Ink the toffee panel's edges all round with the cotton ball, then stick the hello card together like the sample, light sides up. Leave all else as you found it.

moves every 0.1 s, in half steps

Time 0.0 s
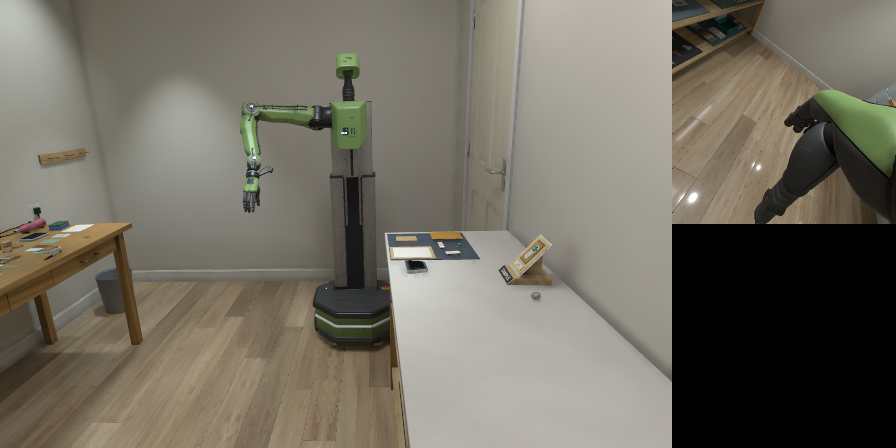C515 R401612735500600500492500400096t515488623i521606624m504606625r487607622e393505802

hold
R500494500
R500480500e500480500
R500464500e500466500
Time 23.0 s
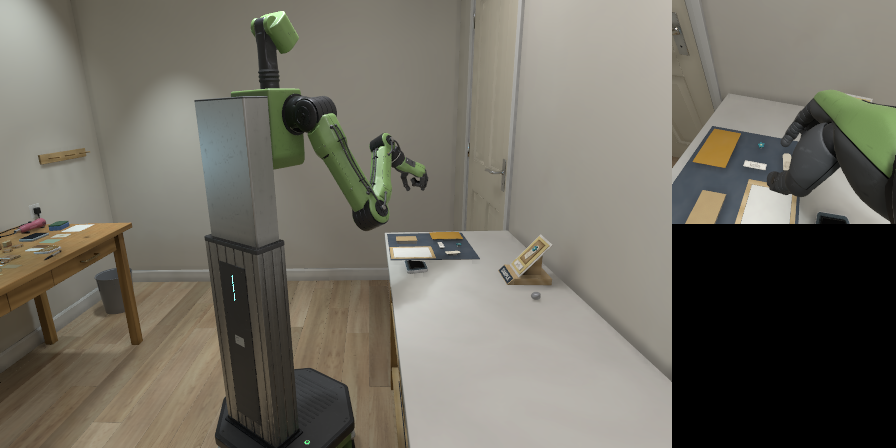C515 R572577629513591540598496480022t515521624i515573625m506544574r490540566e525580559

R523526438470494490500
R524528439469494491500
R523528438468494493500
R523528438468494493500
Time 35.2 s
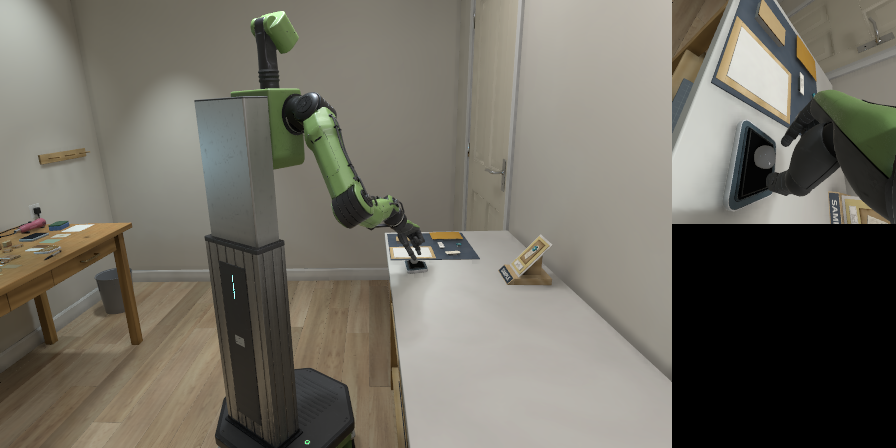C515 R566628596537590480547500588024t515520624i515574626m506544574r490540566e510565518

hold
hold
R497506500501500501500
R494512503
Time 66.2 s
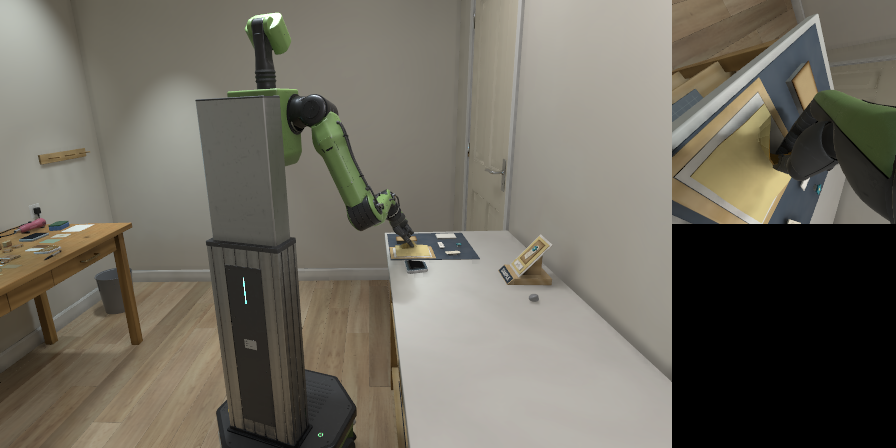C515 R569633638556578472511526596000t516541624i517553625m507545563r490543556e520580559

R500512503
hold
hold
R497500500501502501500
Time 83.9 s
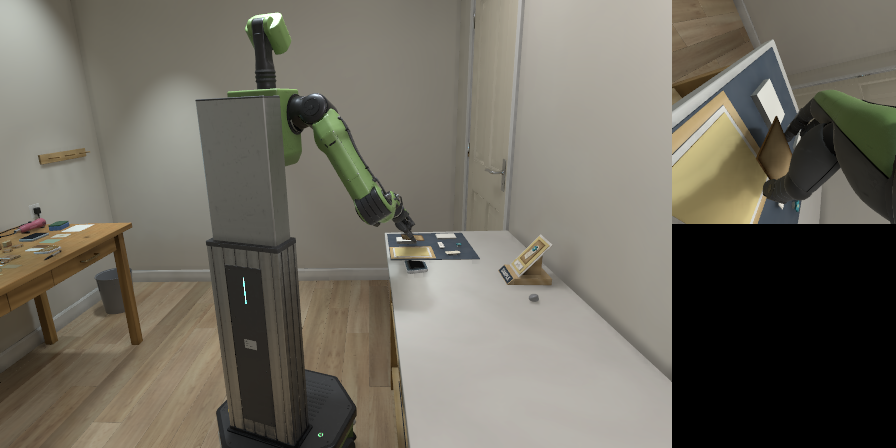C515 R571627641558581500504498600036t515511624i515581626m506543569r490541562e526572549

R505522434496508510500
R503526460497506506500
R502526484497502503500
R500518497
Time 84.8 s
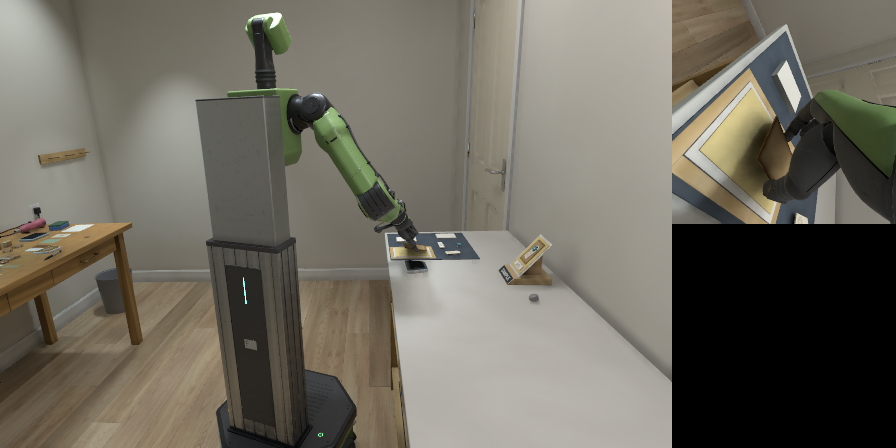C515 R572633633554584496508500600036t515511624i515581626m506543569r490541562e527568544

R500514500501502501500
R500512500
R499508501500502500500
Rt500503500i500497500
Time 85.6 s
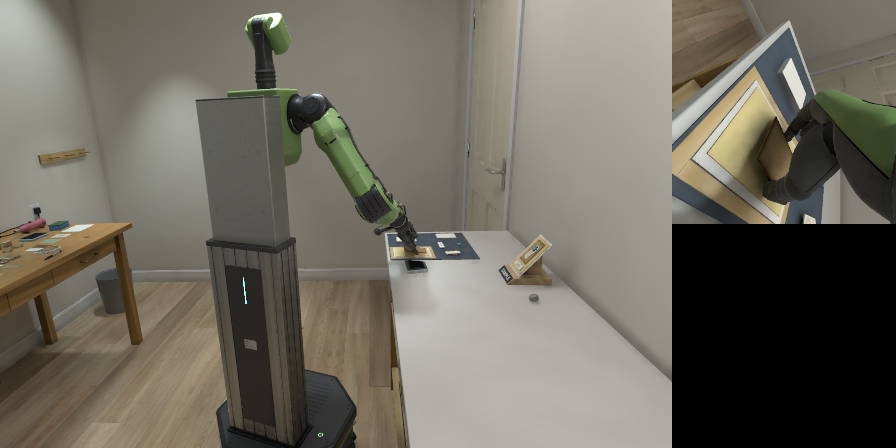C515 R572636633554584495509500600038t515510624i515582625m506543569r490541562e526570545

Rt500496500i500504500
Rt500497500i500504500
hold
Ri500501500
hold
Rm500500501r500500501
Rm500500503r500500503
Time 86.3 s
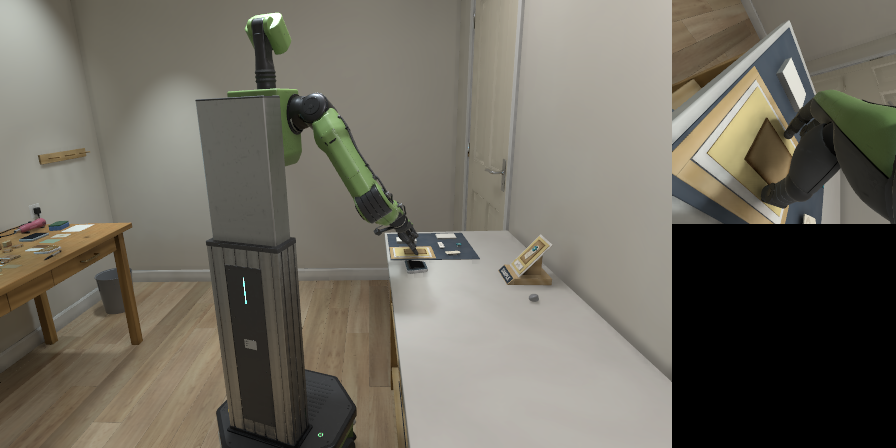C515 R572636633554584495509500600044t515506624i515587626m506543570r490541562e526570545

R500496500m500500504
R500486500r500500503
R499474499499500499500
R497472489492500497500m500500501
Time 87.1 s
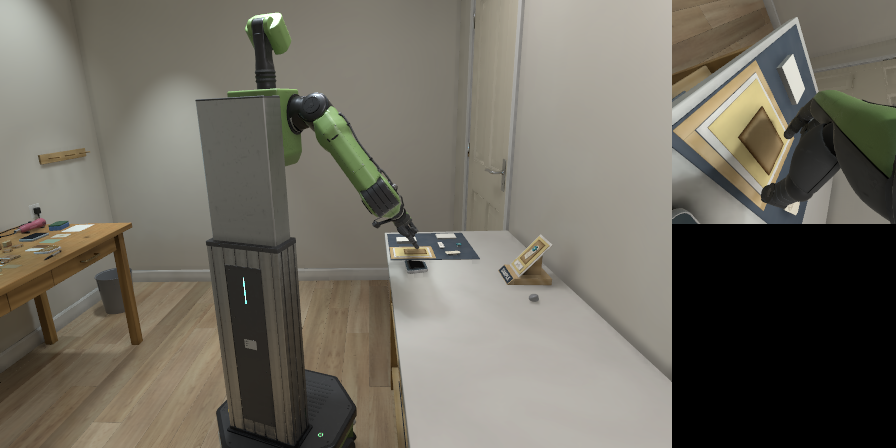C515 R571629627558580484508514599044t515506624i515587626m506543574r490541566e530564542

R496498479487500499500
R499500490493500499500
R500500497
hold
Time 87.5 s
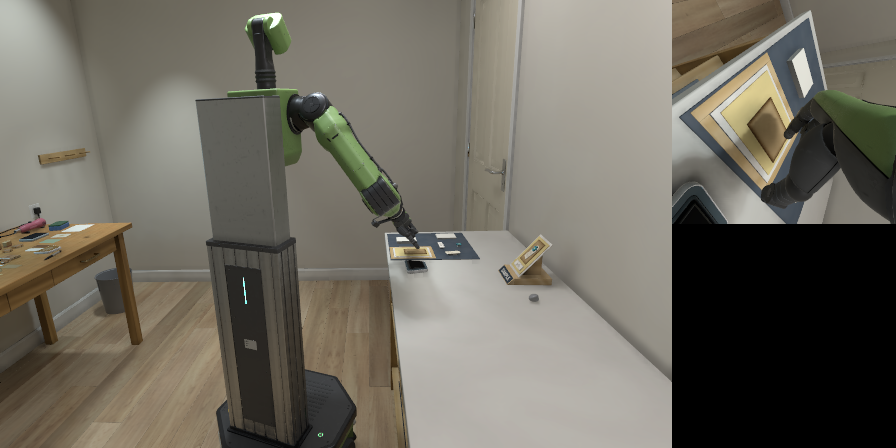C515 R571628624559578479509520598044t515506624i515587626m506543574r490541566e531563541

hold
R500508500
R500518500501500501500
R499522501
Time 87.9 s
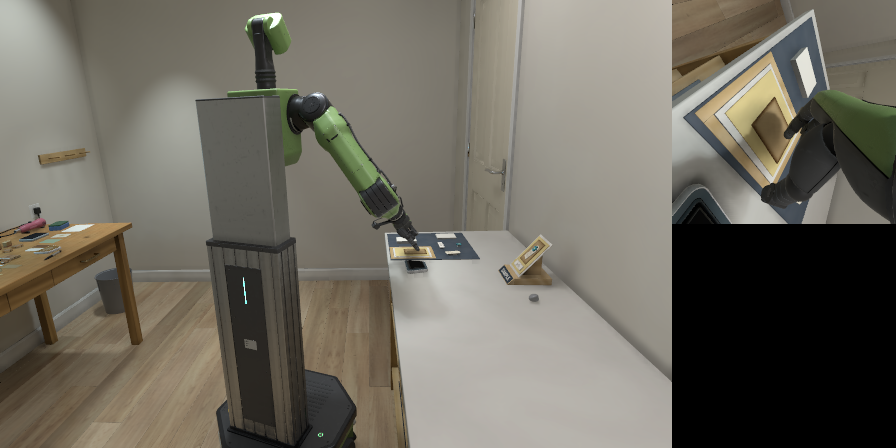C515 R571631623558579479508519598044t515506624i515587626m506543574r490541566e529564541

R499520501500502503500
R500518500
R500516500
hold
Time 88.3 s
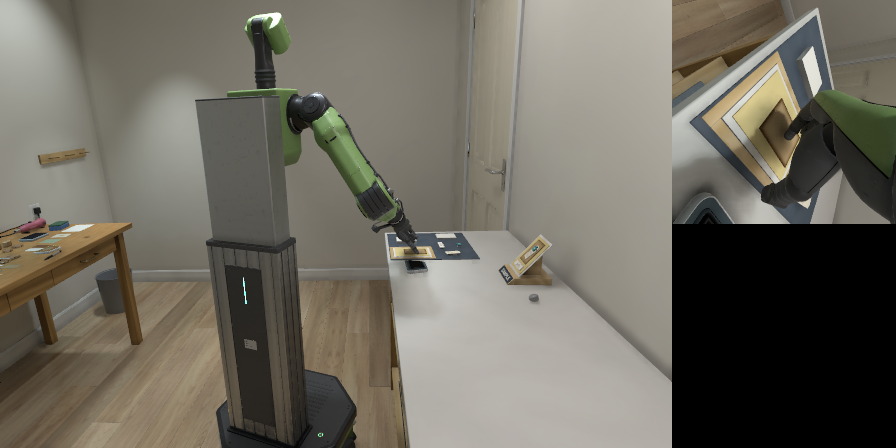C515 R570634624557579479509519598043t515506624i514585625m506543574r490541566e527567543

R500508497i501502500
hold
R500504497i502503500
R500494497
R501480499499500499500t500497500i503507500
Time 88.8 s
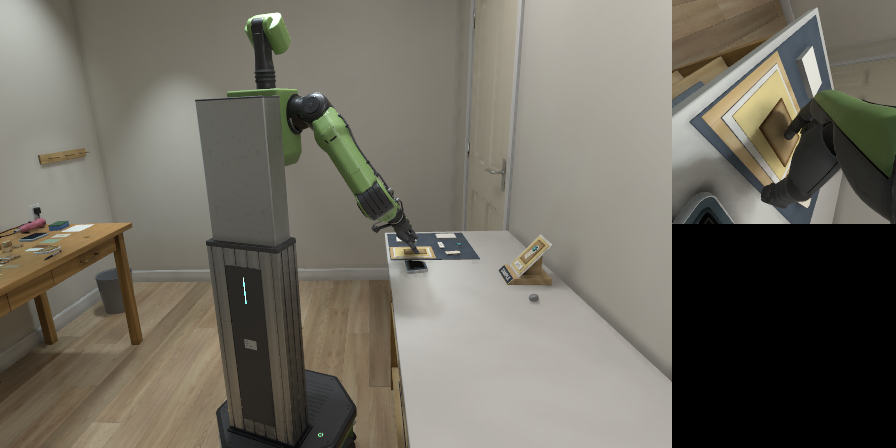C515 R570634624557579479509519598044t515506624i514586625m506543574r490541566e527567542

R508460506500498494500t500496500i501506500
R521450516500496492500t500497500i499503500
R542468534503496489500i499500500
R566494550507496487500
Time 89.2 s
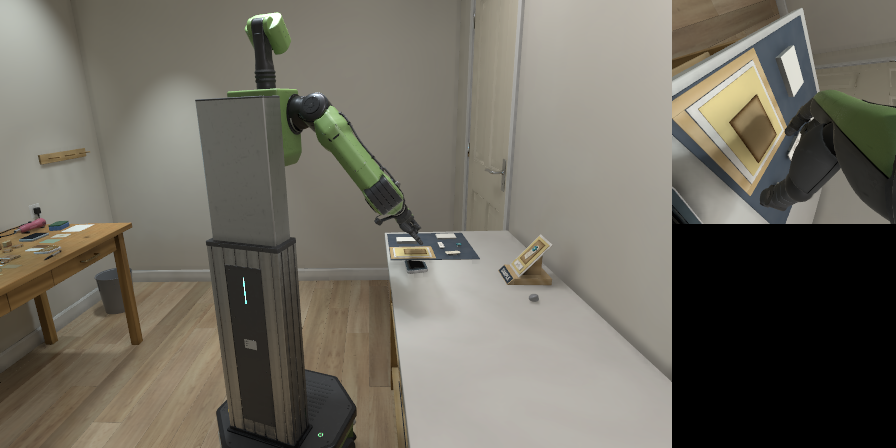C515 R576625628562576482508517598050t515503624i515592625m506543574r490541566e533564544

R576506557510496487500
R577506559509498489500
R572504556509498489500
R562504548507498490500
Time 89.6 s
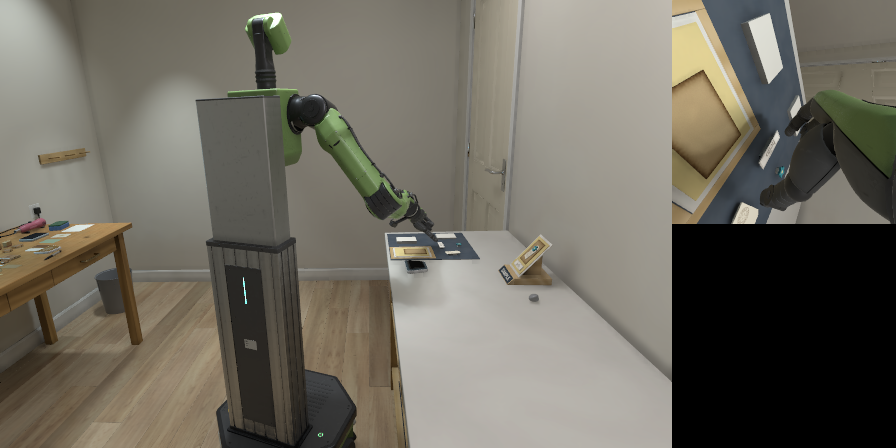C515 R592627640569571488507510599050t515503624i515591625m506543574r490541566e534570556

R548504534504498493500
R531502523503500494500
R515498510
hold
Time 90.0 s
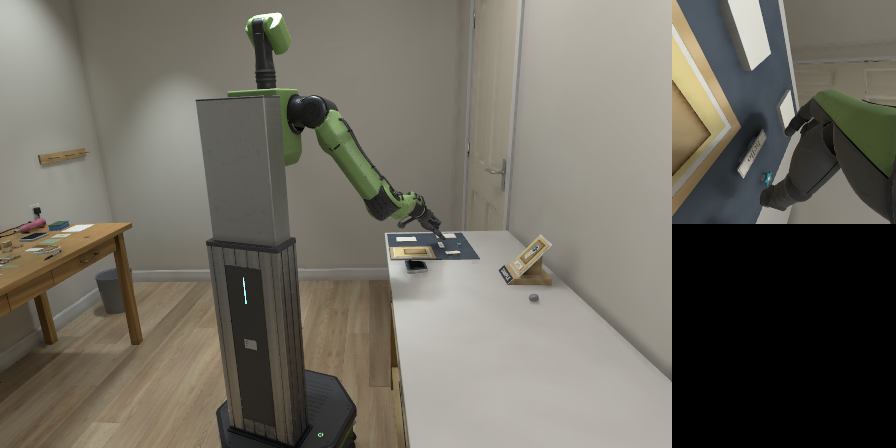C515 R599627646572569489507508599050t515503624i515591625m506543574r490541566e534573563

R500498500
hold
R500502500
R500510500504500501500
R500520500508500503500
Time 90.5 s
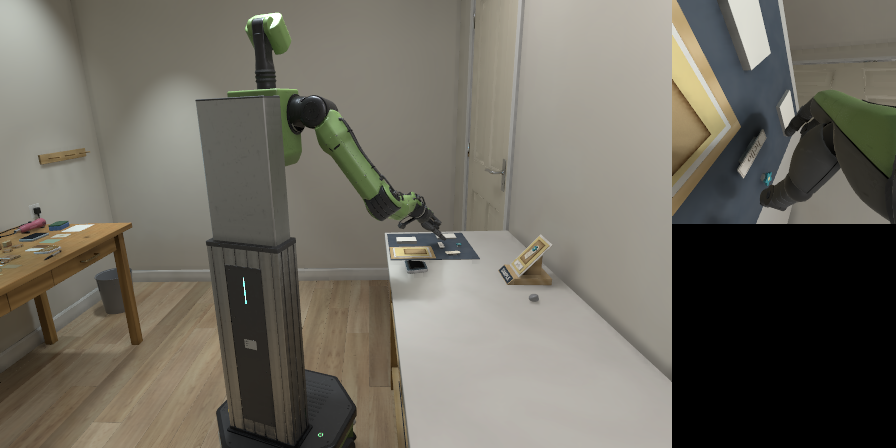C515 R599627646572569490507507599050t515503624i515591625m506543574r490541566e534573563

R499530499511500506500
R499536499511500506500
R501534499508500506500
R500524500
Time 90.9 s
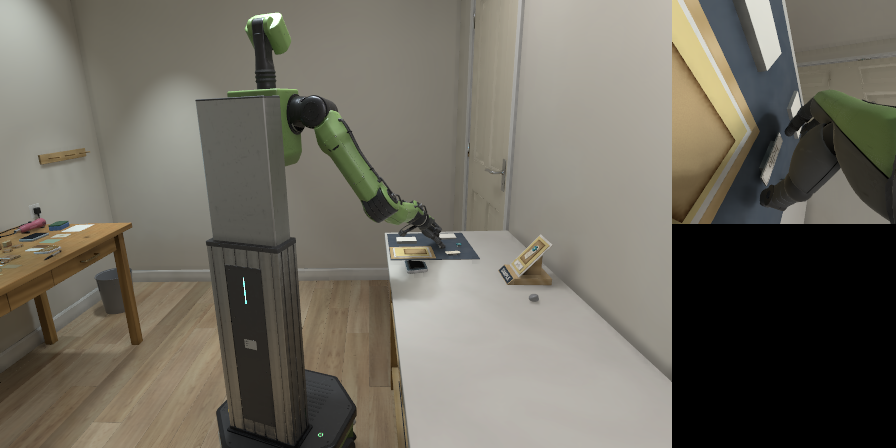C515 R600635646569572496507499600050t515503624i515591625m506543574r490541566e532575564

R499512501
R500504500500500500500
hold
Rt500504500i500495500
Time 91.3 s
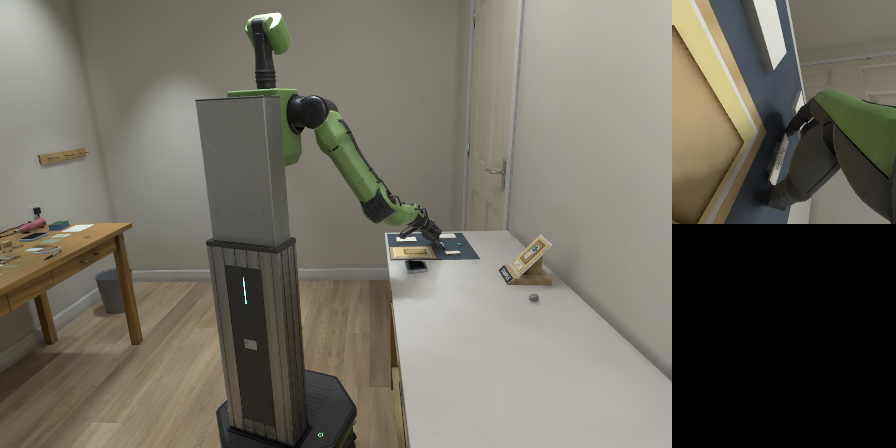C515 R599637646569573496507498600050t515503624i515591625m506543574r490541566e532575564

Rt500505500i500494500
Rt500505500i500494500
Rt501505500i500495500
hold
Rt500502500i500497500m500500499r500500499
Rm500500498r500500498
Rt500502500i500496500m500500497r500500497
R500498500
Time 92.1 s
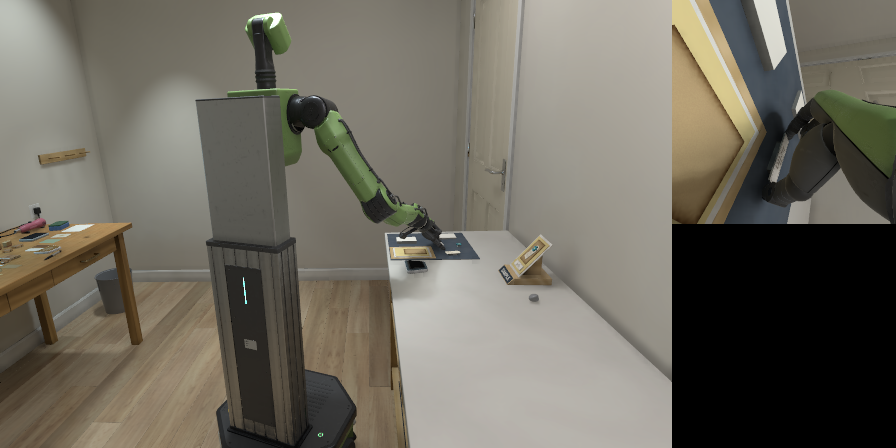C515 R599637646569573496507499600041t515508624i515584625m506543572r490541564e532575564

R500496500
hold
hold
R499498501
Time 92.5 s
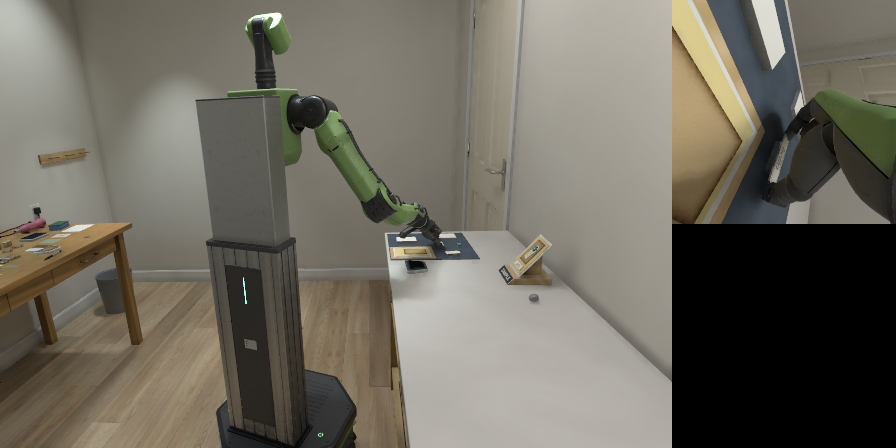C515 R600636646569573496507498600041t515507624i515584625m506543571r490541563e532575564

R499496501
R499494499
R499484499
R497472500
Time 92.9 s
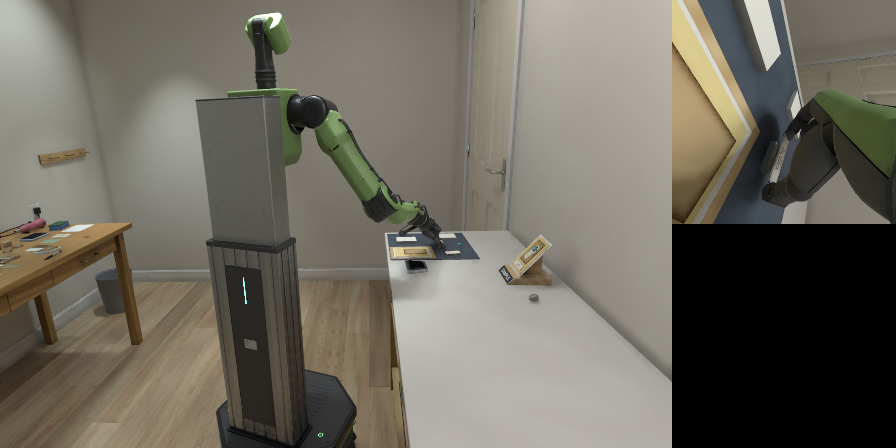C515 R599634646569572496508498600041t515507624i515584625m506543571r490541563e532574563

R489454497499498499500
R473444493
R444464485499496504500
R417492478497496511500
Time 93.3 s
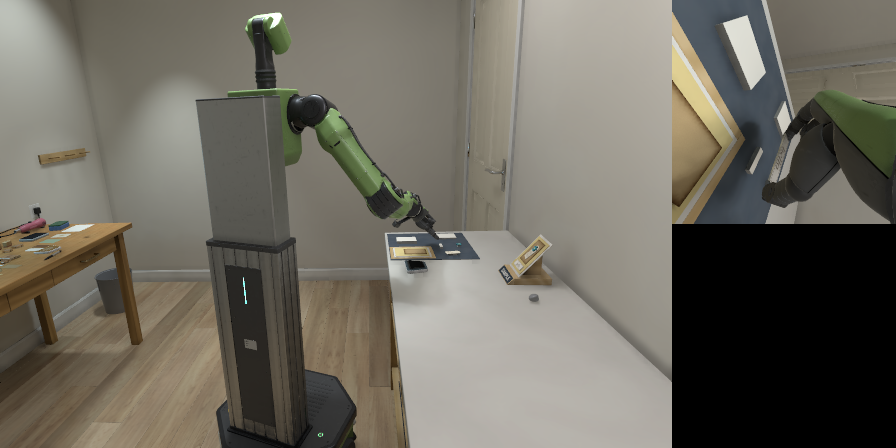C515 R590625643567574497505500600041t515507624i515584625m506543571r490541563e535570556

R405504475498498516500
R404506474500500517500
R404506474500500517500
R407508474501502518500
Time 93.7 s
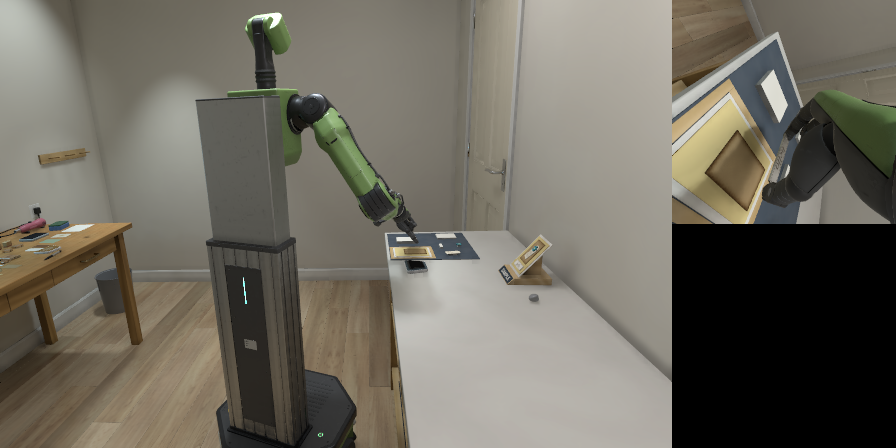C515 R569626638558582497505501600041t515507624i515584625m506543571r490541563e528569547

R418512477501504518500
R434520481503504517500
R460526488
R483528494500502506500
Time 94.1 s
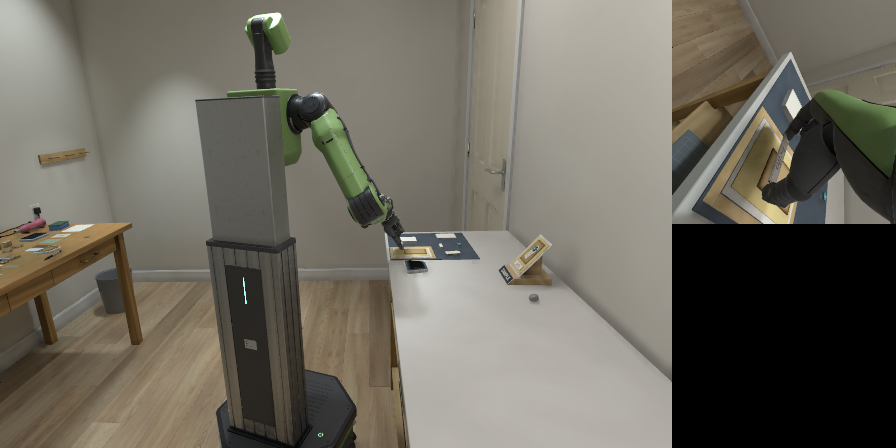C515 R558631634549587496507500600041t515507624i515584625m506543571r490541563e520570542

R496518499
hold
hold
hold
R499506501
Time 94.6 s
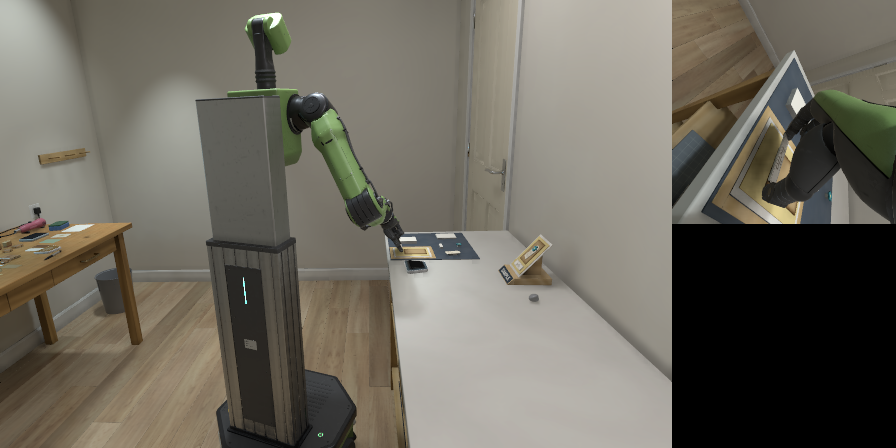C515 R557633634549587496508500600041t515507624i515584625m506543571r490541563e519572543

R499512501
R499514501
R500512500
R500508500
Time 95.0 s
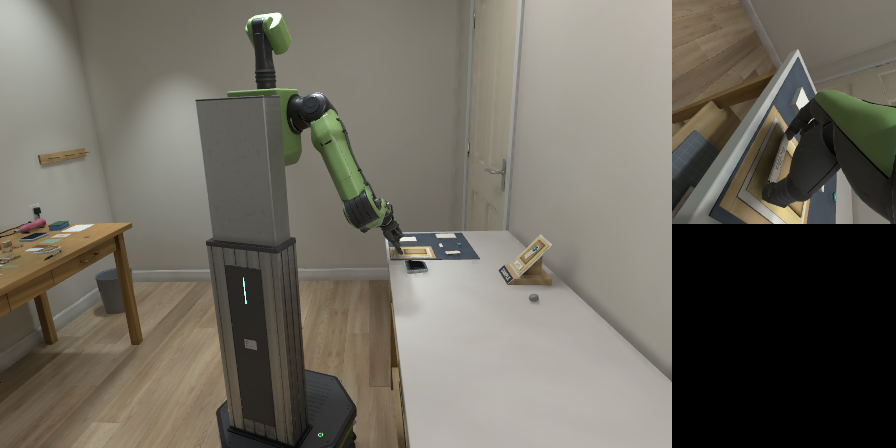C515 R557635635548587496508500600041t515507624i515584625m506543571r490541563e517573544

Ri500498500m500500499
Rt500501500i500499500m500500499
Rt500499500i500501500m500500501
Rt500498500i500502500m500500501
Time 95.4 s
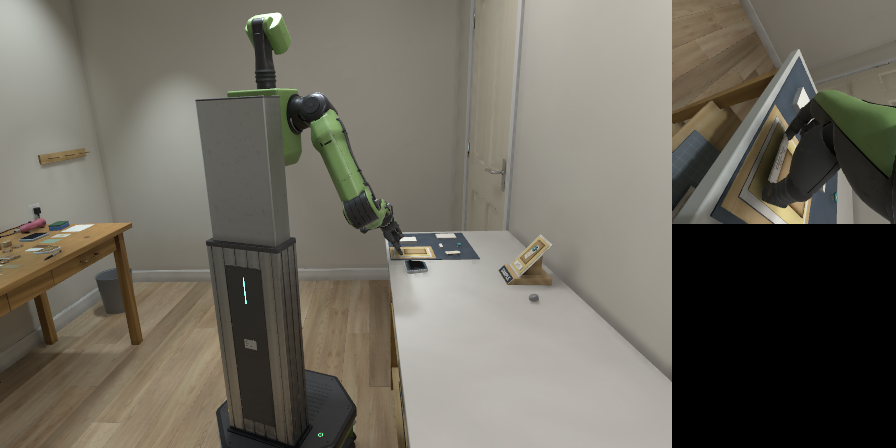C515 R557636635548587496508500600042t515507624i515584625m506543571r490541563e517573544

Rt500496500i500504500
Rt500496500i500504500
Rt500498500
Ri500503500m500500501r500500501
Rm500500502r500500502
R500498500m500500502r500500502
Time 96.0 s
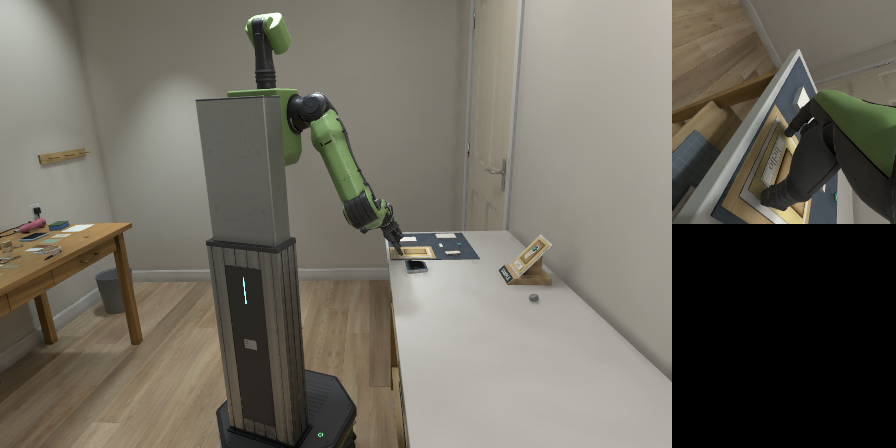C515 R557636635548587496508500600049t515503624i515590625m506543573r490541564e517573544

Rm500500502r500500502
hold
R500498500
R500488500
R499476499
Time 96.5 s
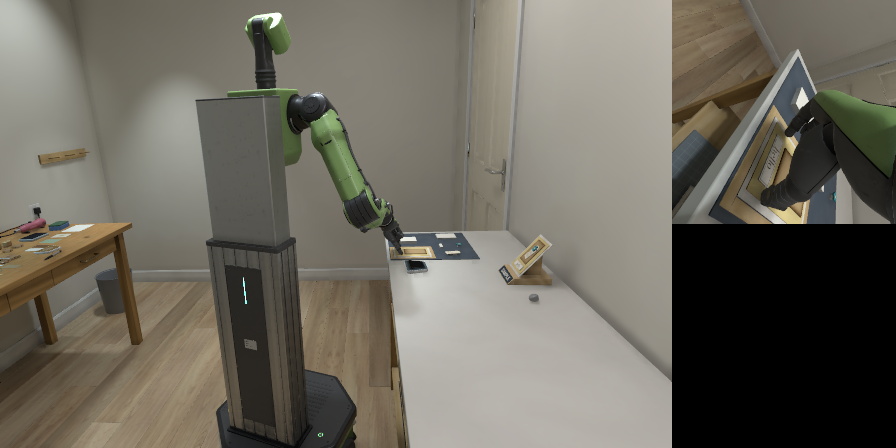C515 R557634635549587496508500600049t514503624i515590625m506543574r490541566e518573543

R497470489494500497500
R497472477489500497500
R495482466482500496500
R493492459479500496500
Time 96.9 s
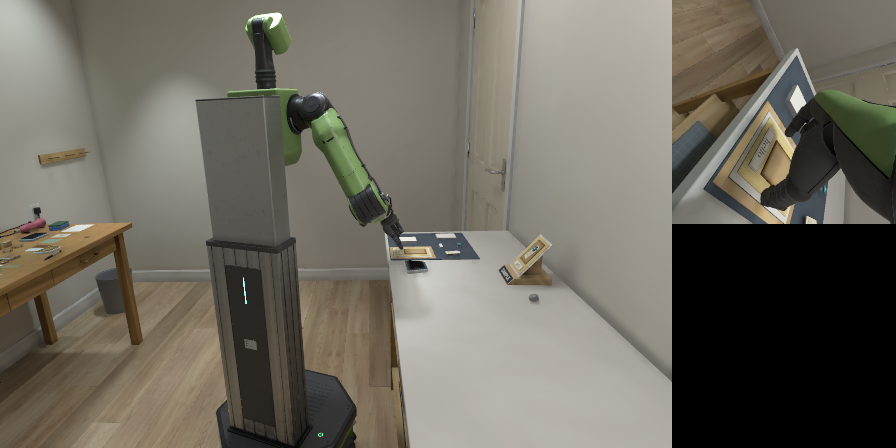C515 R557629630550586489507508599049t514503624i515590625m506543574r490541566e521569540

R495496466483500497500
R497498477487500499500
R499498490493500499500
hold
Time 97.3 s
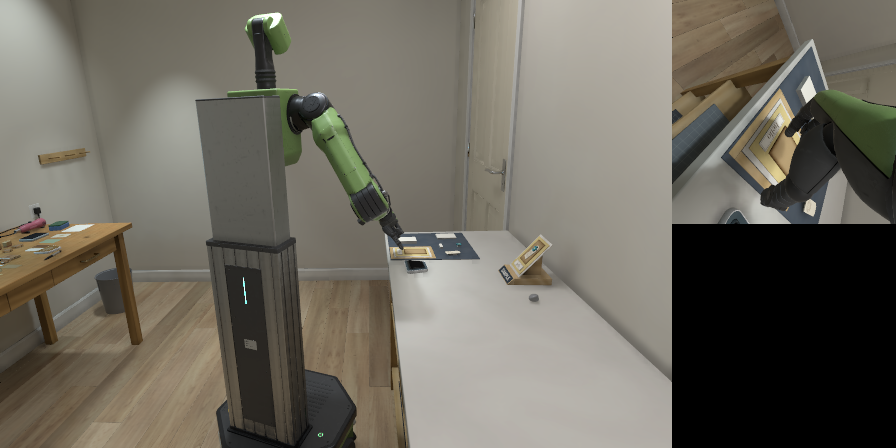C515 R556628624552583481507518598049t514503624i515590625m506543574r490541566e522567539

hold
R500508500
R501518501
R500522503501500501500
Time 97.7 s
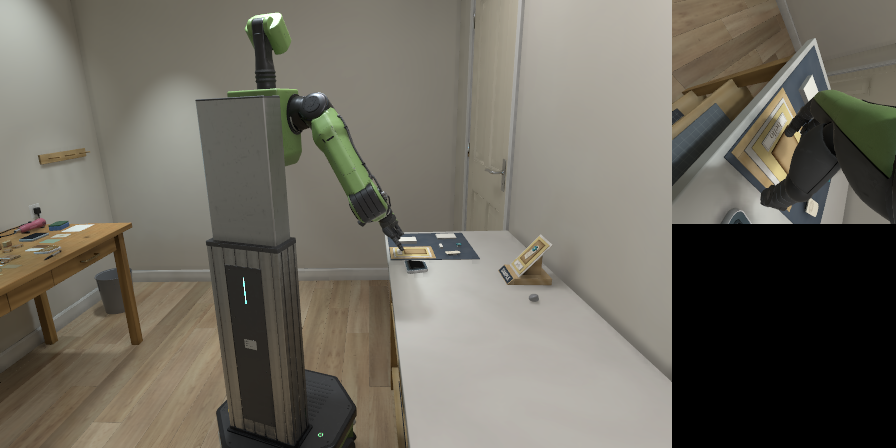C515 R556629624552583481507518598049t514503624i515590625m506543574r490541566e521568539

R499520501
R500518500
R499516499499500501500
R499510499
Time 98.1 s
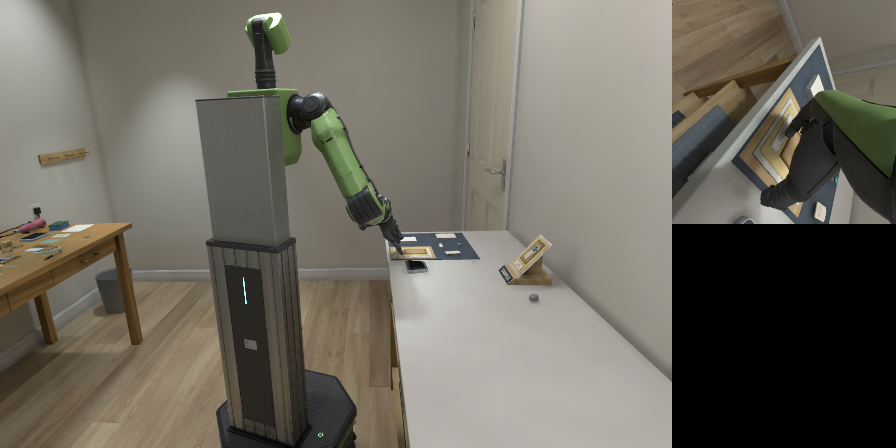C515 R556634624551584481507518598048t514503624i513590625m506543574r490541566e519570540

hold
Ri503501500
R501504499i503501501
R500492497
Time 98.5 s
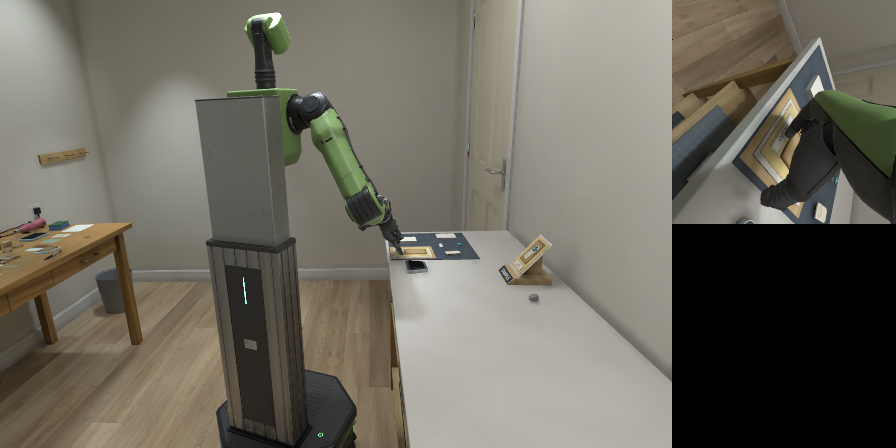C515 R556634624551584482507517598048t515503624i514589625m506543574r490541566e519570540

R503478497499500499500t501504500i502495500
R513460499499496493500t500512500i500490500
R530452496497492489500t500512500i499489500
R557470498497488486500t500511500i499488500
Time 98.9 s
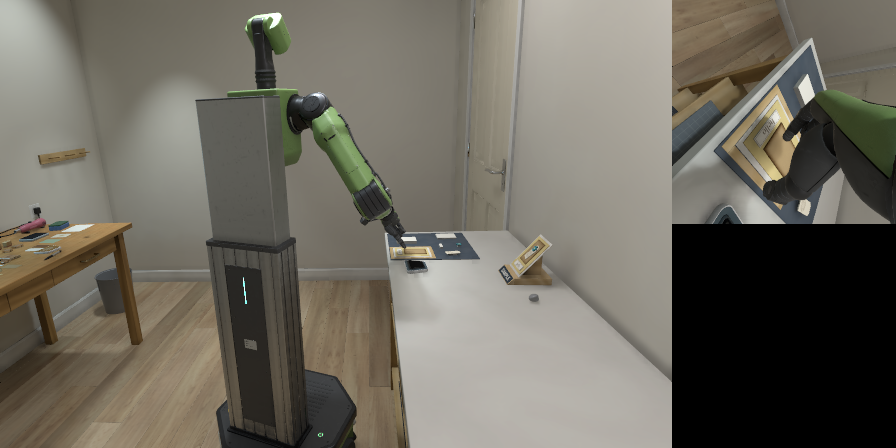C515 R560626624555581482505518598034t515513624i515581626m506543574r490541566e526564538

R581494496499484484500t500499500i500499500
R595504496502484484500t500502500i500498500m500500498r500500499
R599506495502484484500t500502500i500496500m500501500r500499500
R599506495504486487500t500504500m500500501
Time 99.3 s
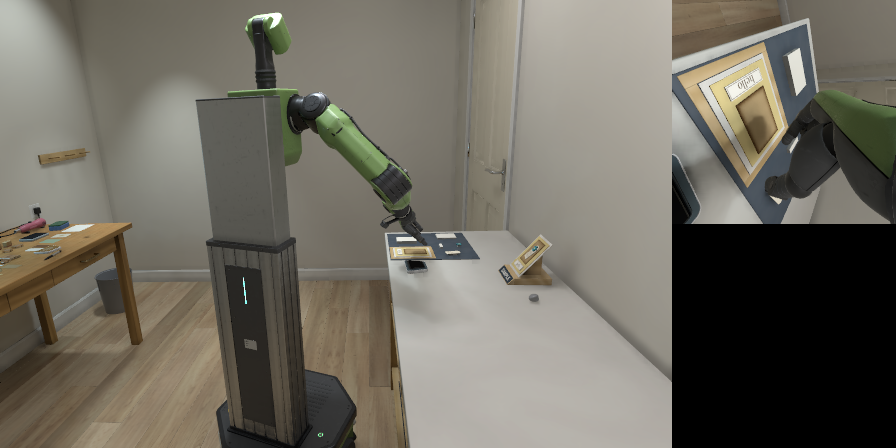C515 R579626623566574490495518598028t515516624i515576626m506543573r490540565e539554539

R599504498509488489500t500505500m500500501r500500501
R595504496511492492500t500503499i500496499r500501500
R586504496511496494500t500503499m500500498r500501498
R562502498510498496500t500501500i500501500m500500501r500500501
